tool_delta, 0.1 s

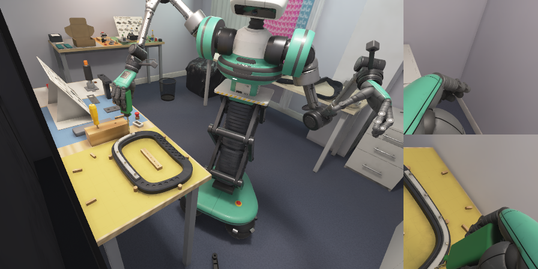R -299 441 865, -2 100 0, -44 -1 -90, 37, tips 9 28 126, 22 78 127, 5 81 128, -13 84 122, -28 86 109. L 453 259 512, -72 59 -37, -46 0 89, 96, tips 15 12 123, 21 -106 124, 4 -106 125, -13 -107 122, -28 -104 102. Base. Camera 656, 5 56 82, 100 -8 0

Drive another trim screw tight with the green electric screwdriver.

R499519498500500515486t502523494i500492499m499489498r500501500 L500500500 B500500500
